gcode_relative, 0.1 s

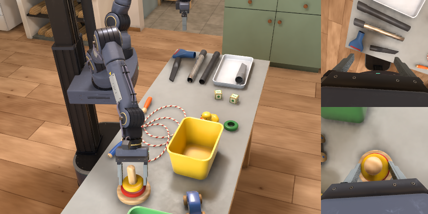R 284 -795 814, 2 -53 -85, -100 -4 0, 74. L 433 107 1009, 0 0 -100, 0 -100 0, 110. Base. Camera 509 -1664 1778, -10 80 -59, 99 9 -5

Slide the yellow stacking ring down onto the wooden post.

T1 G91 G1 X-0.2 Y-0.4 Z-0.1 A0.0 B0.0 C0.0 S89.2
